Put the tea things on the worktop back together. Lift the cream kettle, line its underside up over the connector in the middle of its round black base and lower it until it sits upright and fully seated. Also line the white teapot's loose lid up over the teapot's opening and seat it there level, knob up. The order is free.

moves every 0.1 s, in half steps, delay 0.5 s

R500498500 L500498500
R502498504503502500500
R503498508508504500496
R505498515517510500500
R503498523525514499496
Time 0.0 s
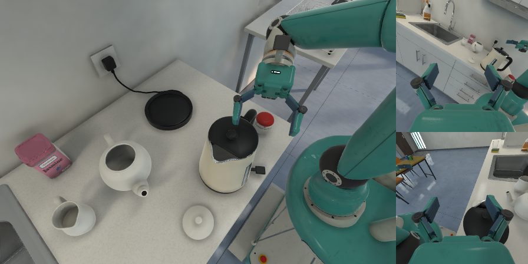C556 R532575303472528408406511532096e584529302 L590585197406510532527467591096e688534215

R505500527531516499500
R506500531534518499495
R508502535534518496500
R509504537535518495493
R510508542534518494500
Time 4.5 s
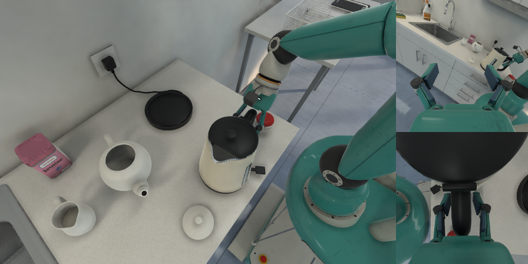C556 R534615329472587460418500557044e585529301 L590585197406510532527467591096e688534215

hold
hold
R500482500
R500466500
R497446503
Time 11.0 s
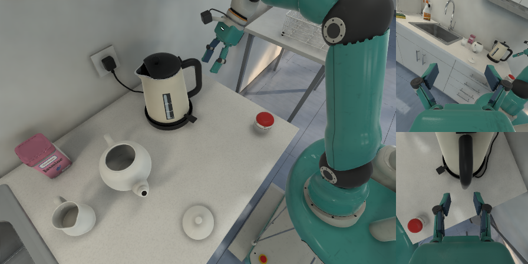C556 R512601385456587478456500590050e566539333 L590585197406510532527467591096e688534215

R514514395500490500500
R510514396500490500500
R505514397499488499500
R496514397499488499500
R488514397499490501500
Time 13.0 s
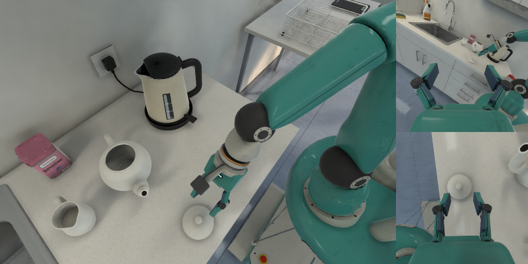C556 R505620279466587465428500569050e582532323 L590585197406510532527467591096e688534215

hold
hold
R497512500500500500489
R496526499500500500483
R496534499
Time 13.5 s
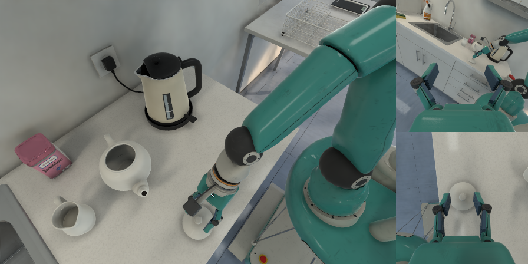C556 R502628274466587464427500568050e573533320 L590585197406510532527467591096e688534215

R497530500
R500516500
hold
hold
R500498500500500500479
R500498500
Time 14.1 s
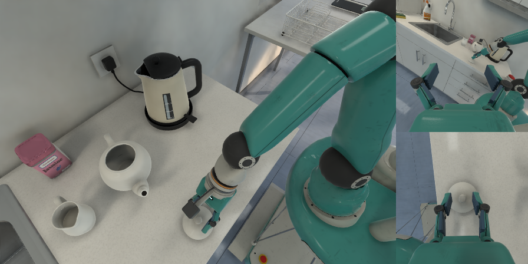C556 R502632273466587464427500568039e569534319 L590585197406510532527467591096e688534215

hold
hold
hold
hold
R500498500500500500493
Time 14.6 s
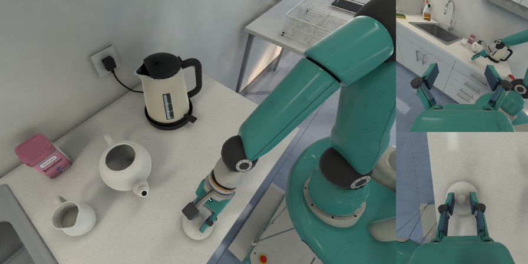C556 R501635273466587464427500568030e567534319 L590585197406510532527467591096e688534215

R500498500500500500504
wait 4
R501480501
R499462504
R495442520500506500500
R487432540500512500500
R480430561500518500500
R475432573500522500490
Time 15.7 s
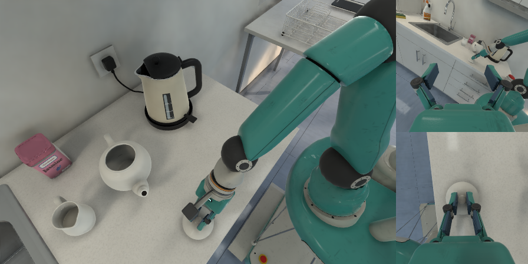C556 R501635273466587464427500568018e567534319 L590585197406510532527467591096e688534215

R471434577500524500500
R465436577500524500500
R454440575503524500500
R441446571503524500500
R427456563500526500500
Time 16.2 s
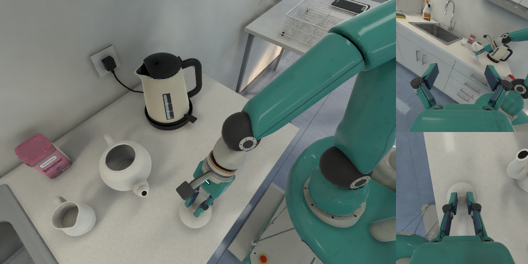C556 R499621281464587466432500574020e578532321 L590585197406510532527467591096e688534215

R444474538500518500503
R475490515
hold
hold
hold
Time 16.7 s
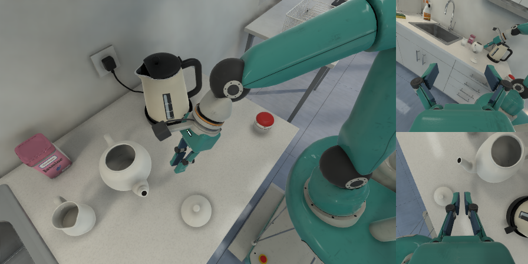C556 R488604301457587475450500586010e581531320 L590585197406510532527467591096e688534215

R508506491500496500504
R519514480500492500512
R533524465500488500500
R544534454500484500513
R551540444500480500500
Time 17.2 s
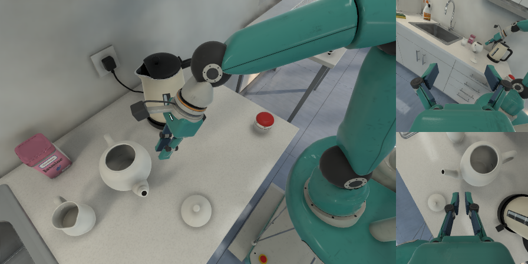C556 R480601306456587478457500590013e576532320 L590585197406510532527467591096e688534215

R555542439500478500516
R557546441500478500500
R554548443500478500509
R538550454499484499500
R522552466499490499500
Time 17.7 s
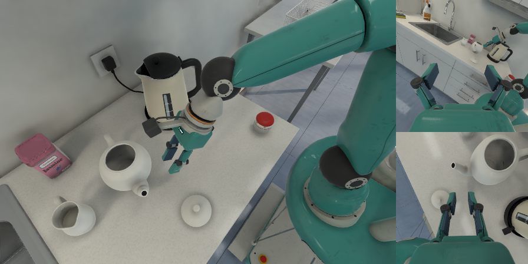C556 R487607299457587475449500586030e579532320 L590585197406510532527467591096e688534215

R508548480
R500536492500498500500
R499518499
hold
hold
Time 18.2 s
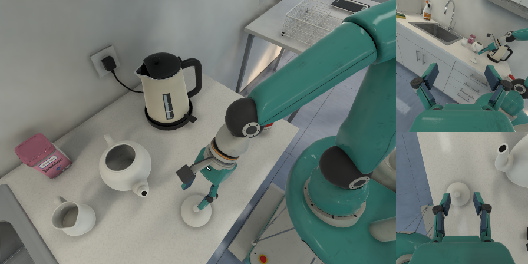C556 R500620284462587468434500576050e581532322 L590585197406510532527467591096e688534215

hold
hold
R497512500500500500489
R496526499500500500483
R497532497
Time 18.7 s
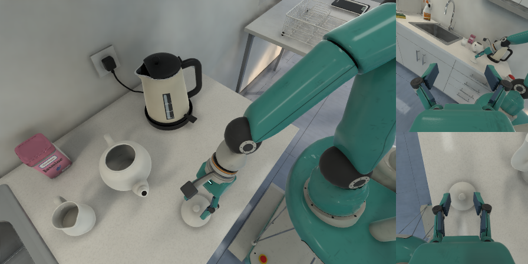C556 R501628281463587467433500574050e575533321 L590585197406510532527467591096e688534215

R497528497
R501516499
hold
hold
R499498501500500500479
hold
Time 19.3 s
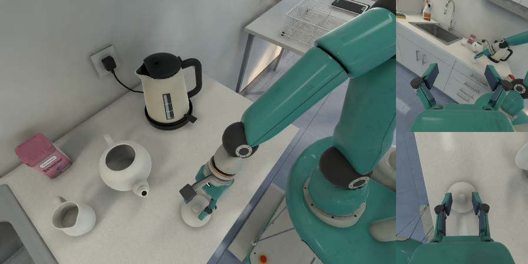C556 R500632281463587467433500574038e571533320 L590585197406510532527467591096e688534215

R500498500
hold
hold
hold
R500496500500500500493
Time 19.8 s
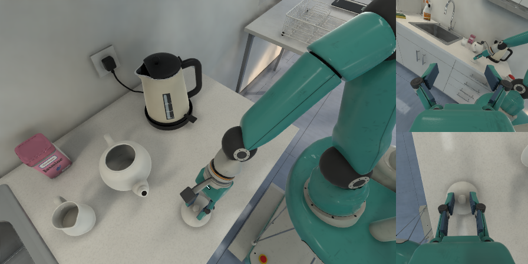C556 R500635281463587467433500574033e569534319 L590585197406510532527467591096e688534215

hold
hold
R501498501499500501504
hold
R500498500500500500500
hold
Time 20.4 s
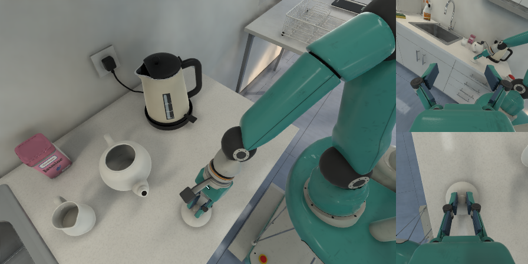C556 R500635281464587467433500574018e569534319 L590585197406510532527467591096e688534215

hold
hold
R501482501500500500490
R499464504
R495446517500504500500
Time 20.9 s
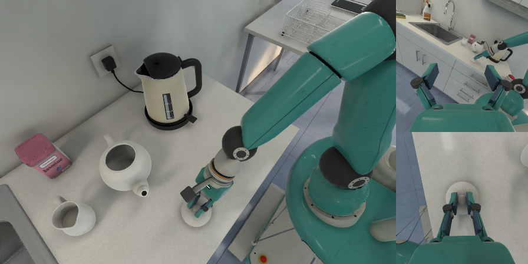C556 R500635281463587467433500574018e570534319 L590585197406510532527467591096e688534215

R488434533500510500500
R481430551500514500500
R476432563500518500500
R471434569500520500500
R465434569500520500500
